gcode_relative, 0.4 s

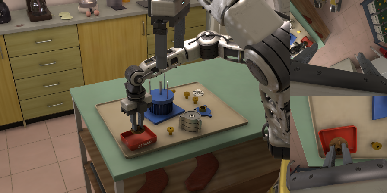R 557 -87 79, 0 0 -100, -53 -85 0, 18. L 320 244 530, 0 0 -100, 0 100 0, 110. Base. Camera 110 899 804, 34 -81 -49, -93 -37 -3

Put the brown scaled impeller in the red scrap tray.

T1 G91 G1 X-1.6 Y0.5 Z-41.4 A0.0 B0.0 C0.0 S12.3
